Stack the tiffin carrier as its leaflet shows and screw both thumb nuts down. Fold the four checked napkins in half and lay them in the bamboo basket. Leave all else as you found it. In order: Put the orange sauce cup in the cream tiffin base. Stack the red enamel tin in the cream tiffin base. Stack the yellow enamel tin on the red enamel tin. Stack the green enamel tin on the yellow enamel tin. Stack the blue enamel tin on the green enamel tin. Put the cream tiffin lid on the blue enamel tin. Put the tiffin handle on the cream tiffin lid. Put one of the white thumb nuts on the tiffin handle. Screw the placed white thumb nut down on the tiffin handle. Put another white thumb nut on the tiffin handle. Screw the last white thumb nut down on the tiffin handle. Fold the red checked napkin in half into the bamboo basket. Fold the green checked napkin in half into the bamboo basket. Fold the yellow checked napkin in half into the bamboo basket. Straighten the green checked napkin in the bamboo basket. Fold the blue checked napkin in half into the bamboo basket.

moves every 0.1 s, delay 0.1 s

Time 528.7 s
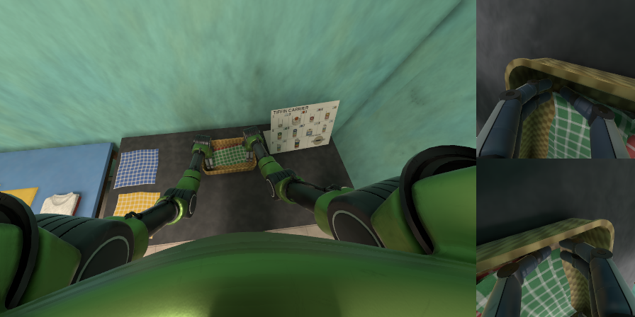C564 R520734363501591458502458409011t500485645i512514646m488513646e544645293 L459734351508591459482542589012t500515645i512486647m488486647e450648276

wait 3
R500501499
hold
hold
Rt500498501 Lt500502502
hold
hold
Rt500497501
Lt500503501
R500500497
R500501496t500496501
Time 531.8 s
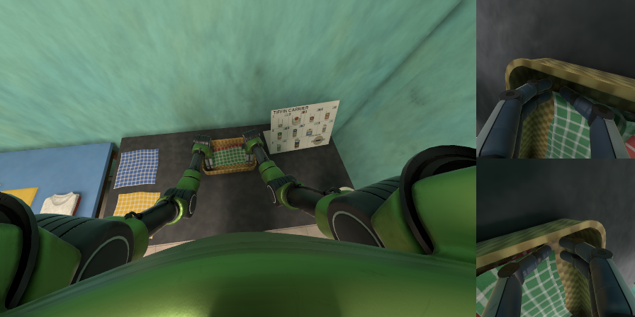C564 R520733358501591458502458409012t500485646i512514646m488513646e545647287 L459734350508591459482542589012t500515645i512486647m488486647e450647276

R499501492
R500501494 Lt500504502
hold
R500501497
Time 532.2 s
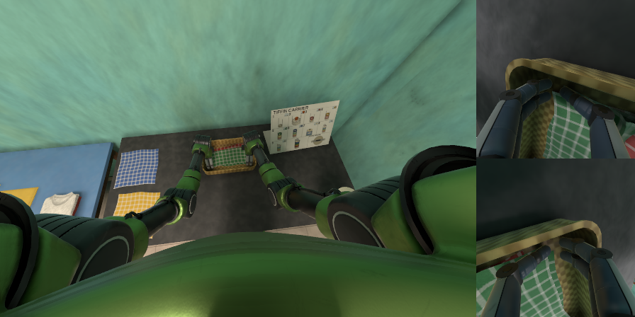C564 R520733356501591458502458409013t500484645i512514646m488513646e546648285 L459733351508591459482542589012t500515645i512486647m488486647e450647276

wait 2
R500496498t500499501 L500496498
R500490498 L500491499
R499485500501499500500 L501485501501500500500
R497482504503499500500t500501500 L501482503503501500500t500499500
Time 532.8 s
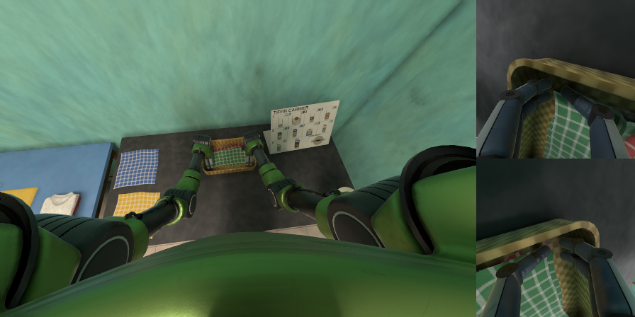C564 R520732355501591458502458409014t500483646i512514646m488513646e546648284 L459732350508591459482542589015t500518647i512486647m488486647e450648275

R495484510508498501500t500502499 L502484508507502501500t500497499
R493488515511497501500 L503488514511503502500
R492491518514496501500 L504492517514504502500t500498499
R492493520515495501500 L504493519515505502500
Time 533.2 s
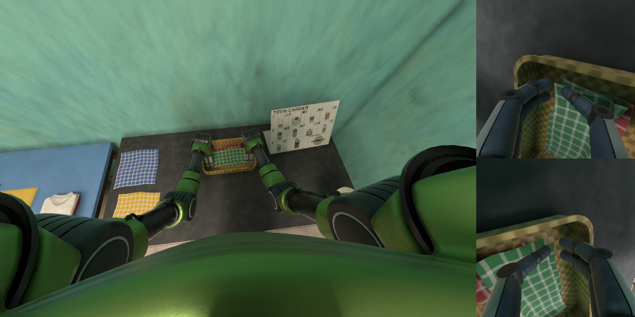C564 R518727359501594466505466406012t500485645i512514646m488513646e546649282 L459727354506594466484534593013t500516646i512486647m488486647e450649272

R492494519514496501500 L503494517514504502500
R493494517513496501500 L503495515513504502500
R494496513510497501500 L502496511510503502500
R496497509508498500500 L501497508508502501500
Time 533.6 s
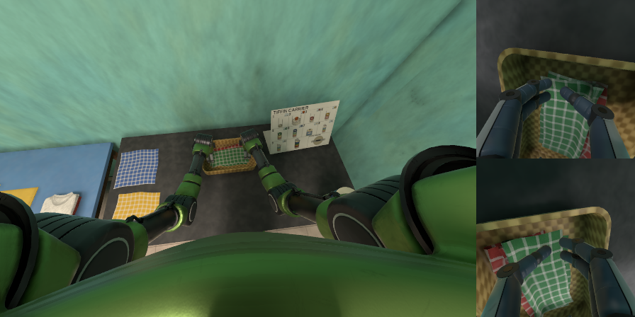C564 R515726366502598481510481402012t500485645i512514646m488513646e546650280 L460726360503598481488519597012t500515646i512486647m488486647e451650269

R498498505 L501497505
hold
hold
hold
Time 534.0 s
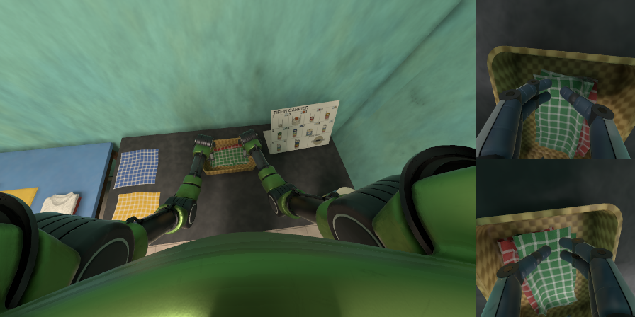C564 R515725368502599486511486402012t500485645i512514646m488513646e546650279 L461725362502599486489514598012t500515646i512486647m488486647e451650268

hold
R500495498502500500500t500491500i500509500m500509500 L501495498501500500500t500508500i500492500m500492500
R499490497503500501500t500483500i500518500m500518500 L501490497503500500500t500516500i500484500m500484500
R499483495505500501500t500476500i500524500m500524500 L502483496505500501500t500523500i500477500m500477500
R499477494506500501500t500474500i500527500m500527500 L502477494506500501500t500526500i500474500m500474500
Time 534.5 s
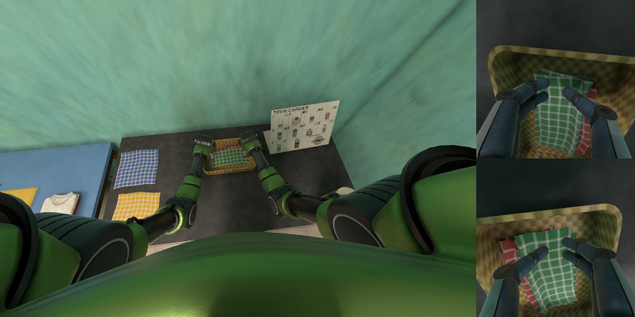C564 R514723368501599488511488401035t500473645i512525646m488525647e547651277 L461724362502599488489512599033t500526646i512476647m488476647e450651265

R499472490508500501500t500475500i500525500m500526500 L503472491508500501500t500525499i500474499m500474499
R499469487509500501500 L504470487509500501500
R500473480508500501500 L505474481508500501500
R502480474 L506480474i500496500m500496500
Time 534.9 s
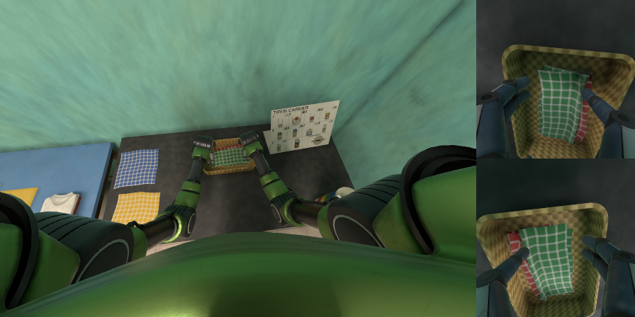C564 R514715365500600497511497401089t500446646i512552647m488552647e550653268 L462715359500600497489503599087t500553645i512449646m488449647e450653257

R503489467m500501500 L508488467
R504495462 L509494463
R504498459 L509498460
R504499459 L509499460
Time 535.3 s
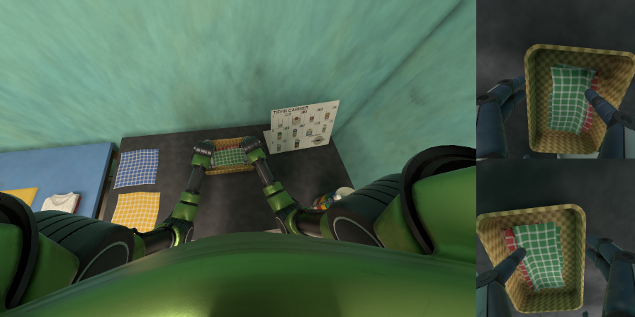C564 R515711355500600500511500401092t500445646i512553647m488554647e554654258 L464711349500600500489500599091t500555645i512446647m488446647e448654246

R504499462 L508500463
R504500467 L507500467500500500500
R503500474 L505500474
R502500481 L504500481
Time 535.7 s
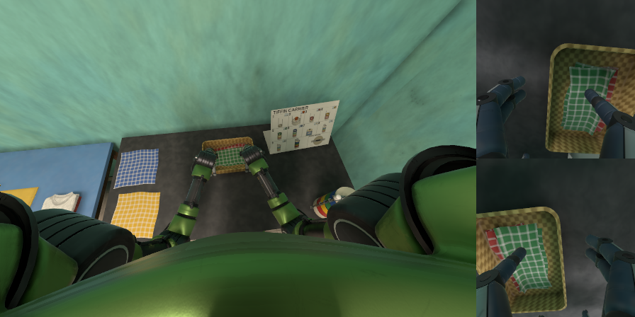C564 R516711344500600500511500401092t500445646i512553647m488554647e559654249 L467711338500600500489500599091t500555645i512446647m488446647e445654236

R501500488 L502500489
hold
hold
L500499498
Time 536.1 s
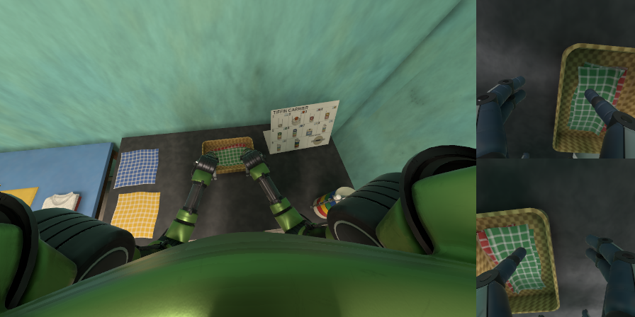C564 R517711340500600500511500401092t500445646i512553647m488554647e560654247 L468711334500600500489500599091t500555645i512446647m488446647e445654234

hold
hold
B499502500
B498507500
B496513500
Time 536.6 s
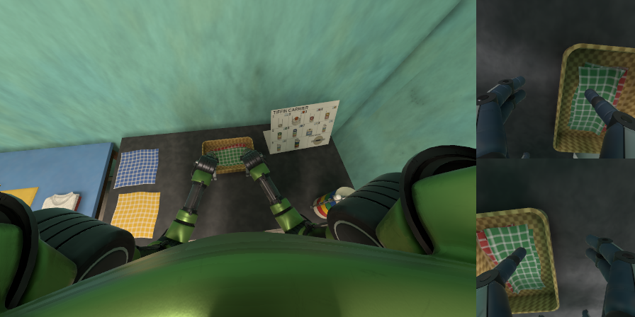C564 R516711339500600500511500401092t500445646i512553647m488554647e559654246 L467711334500600500489500599091t500555645i512446647m488446647e443654233

B494520500
B492528500
B490534500
B488540500
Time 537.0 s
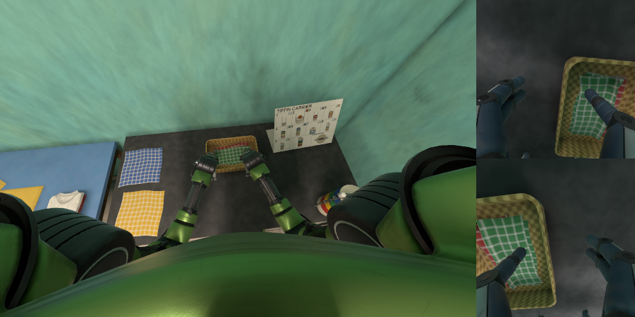C564 R516711339499600500511500401092t500445646i512553647m488554647e557654245 L467711334500600500489500599091t500555645i512446647m488446647e441654232

B486545501
B485551501
B484555500
R499499499 L499500499 B483559500
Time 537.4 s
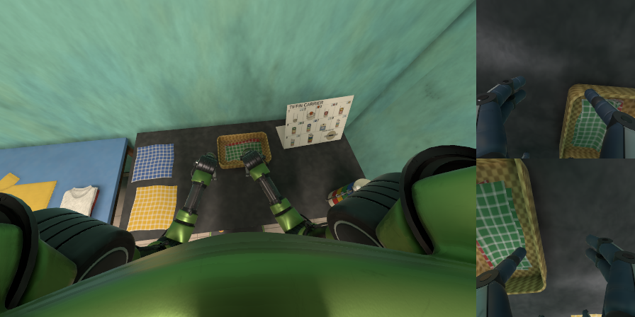C564 R516711339500600500511500401092t500445646i512553647m488554647e556654245 L467711334500600500489500599091t500555645i512446647m488446647e441654232

B481562500
B480565500
B480566501
B480568501
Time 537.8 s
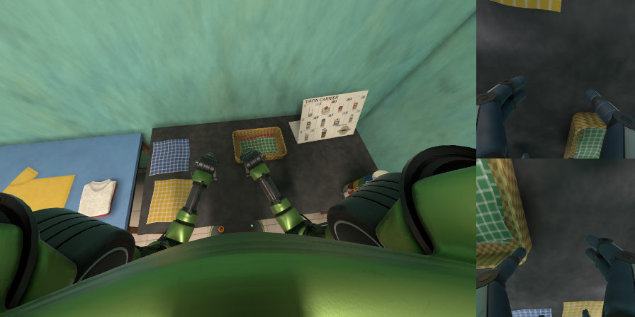C564 R517711340500600500511500401092t500445646i512553647m488554647e556654245 L467711334500600500489500599091t500555645i512446647m488446647e441654232

B479568500
B479568500
B480567500
B481565500
